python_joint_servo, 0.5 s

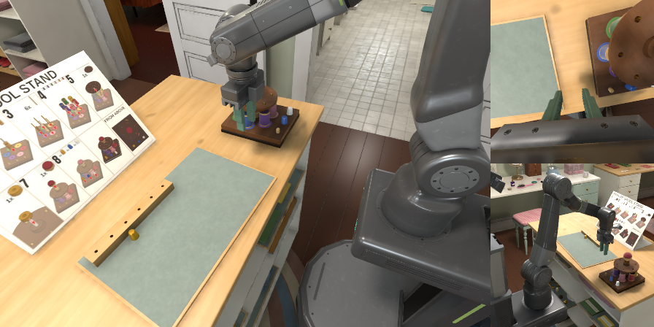R joints -10 25 92 -1 63 20, 486 -5 122, 0 -1 -100, -16 -99 1, 34. Torso joints 417. Base. Camera 225 498 541, 34 -62 -71, -90 -42 -6
arm.servo_j([-0.170, 0.437, 1.612, -0.017, 1.108, 0.343])
arm.gripper.move(0.034)
torso.move(0.417)
base.move(0.000, 0.000, 0.000)

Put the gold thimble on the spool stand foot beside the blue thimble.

arm.servo_j([-0.381, 0.576, 1.456, -0.005, 1.124, 0.546])
